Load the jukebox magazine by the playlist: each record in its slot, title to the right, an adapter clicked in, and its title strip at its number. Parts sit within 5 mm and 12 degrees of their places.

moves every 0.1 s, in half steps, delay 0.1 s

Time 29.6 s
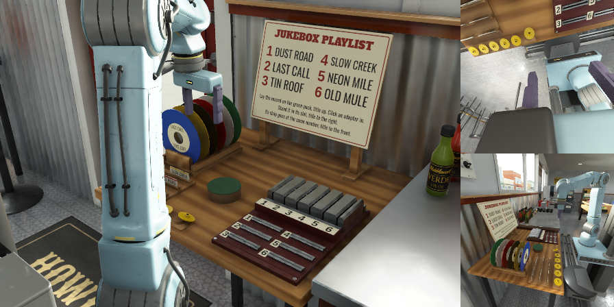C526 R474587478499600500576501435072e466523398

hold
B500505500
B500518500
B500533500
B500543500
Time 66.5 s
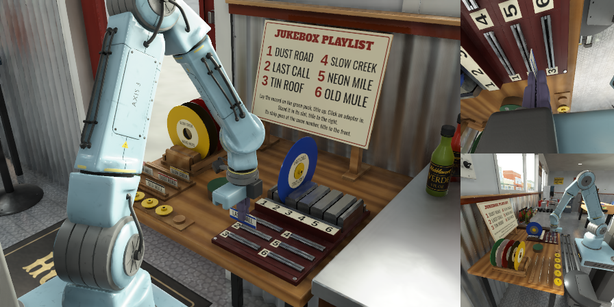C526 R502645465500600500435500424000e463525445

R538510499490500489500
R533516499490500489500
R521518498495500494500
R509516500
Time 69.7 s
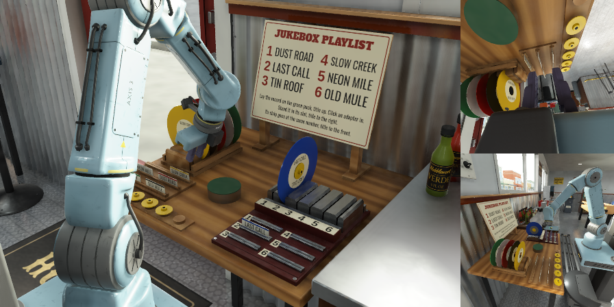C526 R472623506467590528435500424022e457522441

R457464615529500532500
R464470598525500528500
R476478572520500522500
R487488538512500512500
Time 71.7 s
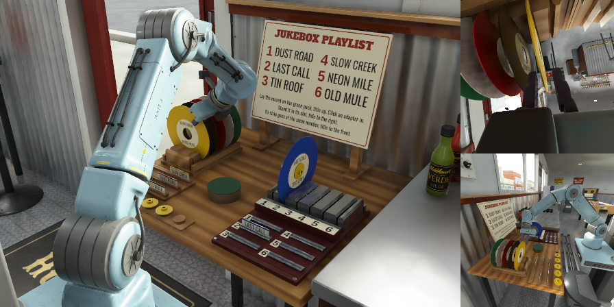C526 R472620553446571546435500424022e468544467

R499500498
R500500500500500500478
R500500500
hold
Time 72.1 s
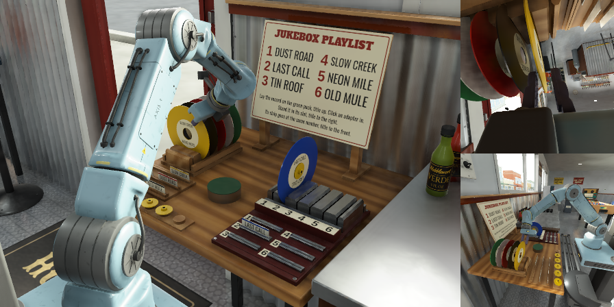C526 R472620553446571546435500424016e468544467

hold
hold
hold
hold
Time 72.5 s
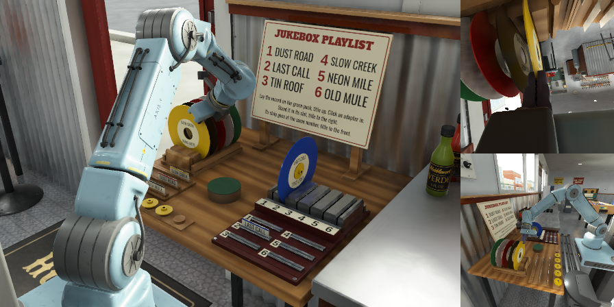C526 R472620553446571546435500424001e468544467

hold
R500476500
R500452500
R500436500
R503436496
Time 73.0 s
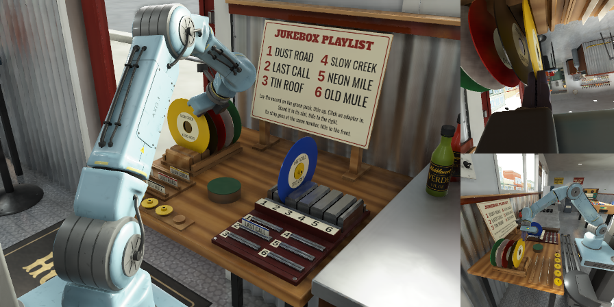C526 R472614553446571546435500424001e467542465

R508456467500488496500
R514480435498474487500
R520490423496458479500
R521490425495446471500
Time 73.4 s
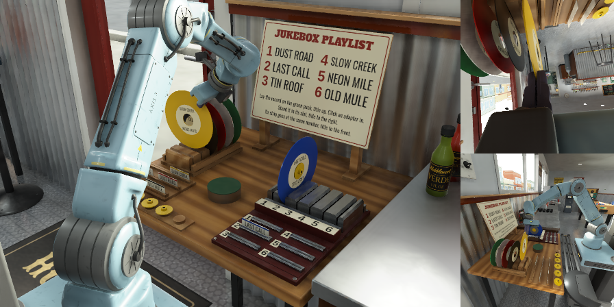C526 R474605543446575538446504416001e467536459

R521492447493440468500
R515492472493436468500
R510494488493436468500
R506494495495438467500
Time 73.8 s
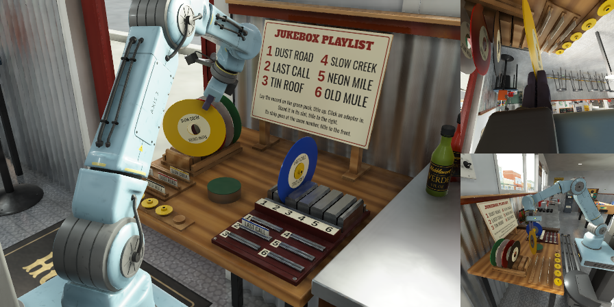C526 R478604534454588511491508401001e468535457

R502496495495436467500
R500498496495436467500
R498498492495438467500
R495498489495436467500
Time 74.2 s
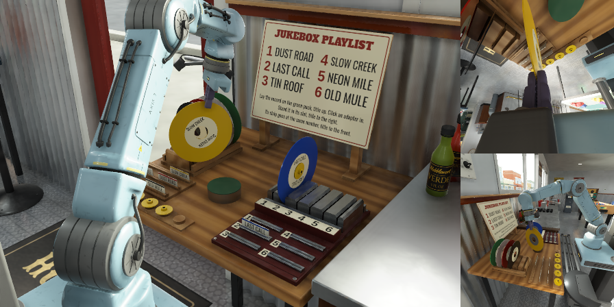C526 R479602532481598490544499410001e463537462

R495500485495436467500
R495504480495436467500
R495506476495436467500
R494506474494436465500
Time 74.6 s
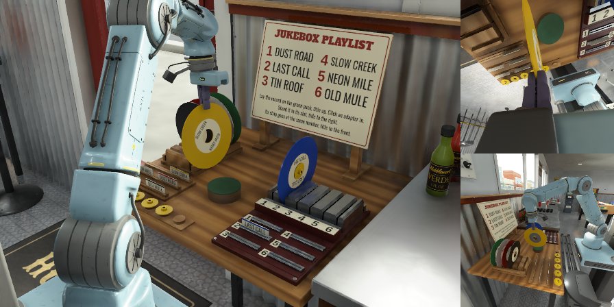C526 R478603528508599485575484436001e457534460

R495510471494438465500
R496514469496438464500
R496520464497440462500
R495528462497442457500
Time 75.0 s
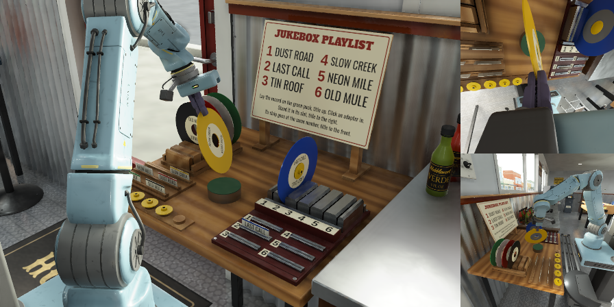C526 R477606520544590495588456481001e447526450

R493536463497446454500
R490544462501450453500
R488550466505458455500
R488556470505468457500
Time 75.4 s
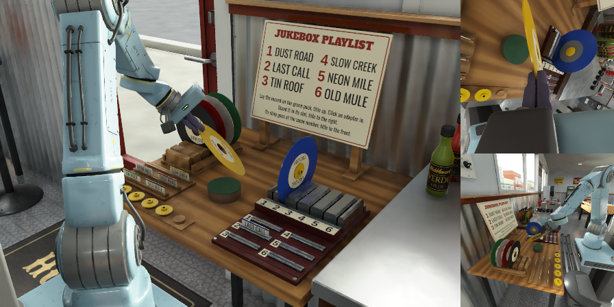C526 R476614513568572514571431509001e439524446

R487558473508474458500e424534536
R488562475510478457500
R490566476513480458500
R495566480514482460500e431586577
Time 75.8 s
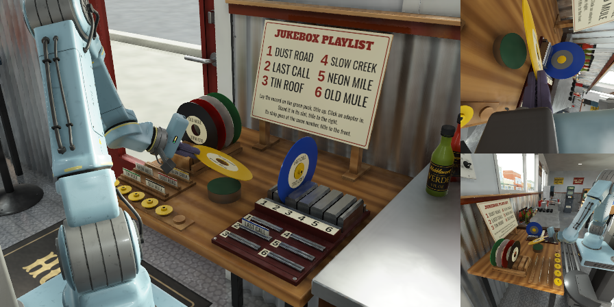C526 R474630507584542535539409514001e420535457

R496562482514484464500
R496548488511488472500
R499526494505494484500
hold
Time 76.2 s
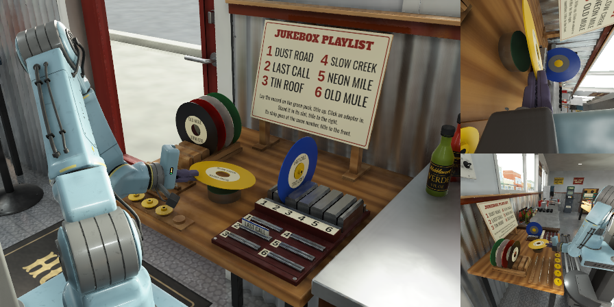C526 R473639504587522545519402510001e410549468

hold
hold
R502510499
R501520497
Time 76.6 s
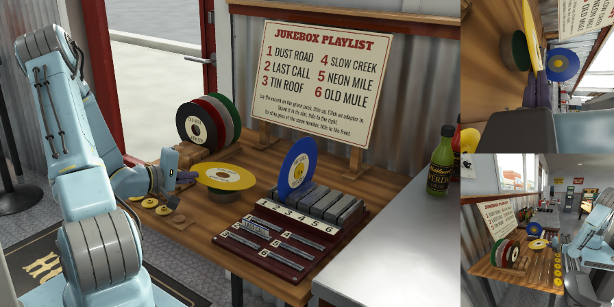C526 R473640504587521545519402509001e409551469

R502524499
R502522499
R500514500
R499504498500500500518
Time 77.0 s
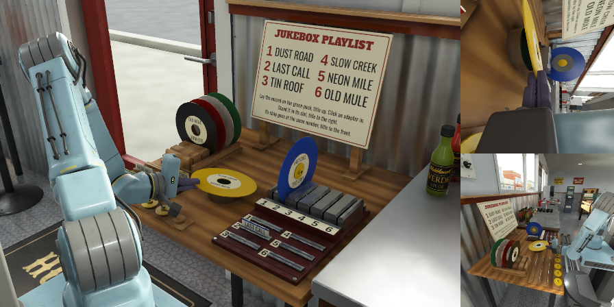C526 R474645504587521544518402509001e408556472

R499500498
R500500500
hold
R500502500499500503500
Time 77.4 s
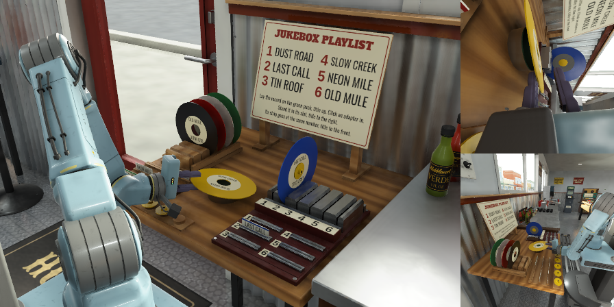C526 R474645504587521545518402509024e408556473

R498508501495500512500
R497518499488500521500
R498524496484500530500
R496528497483500533500
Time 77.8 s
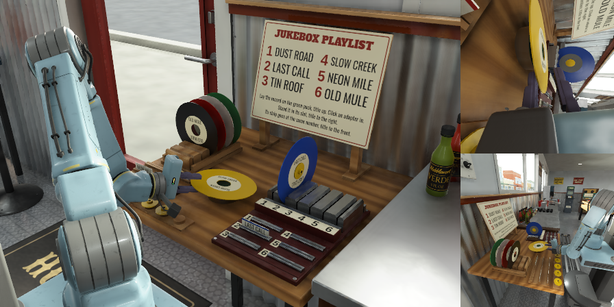C526 R473648503584533543529406515024e412553472

R495528498485500532500
R495526498487500527500
R498514496490500516500
hold
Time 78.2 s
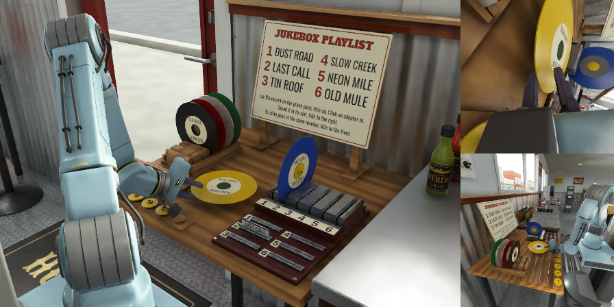C526 R472653503575555538549416525024e423546470

R498500501
hold
R497498499501500502500
R481486489498500505500
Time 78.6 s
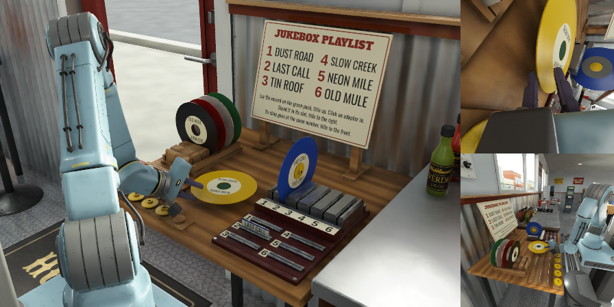C526 R472653503574556538550417526024e424546470

R465474479495500512500
R458470474484500530500
R462474474476500546497
R466480477475500548500e577438435
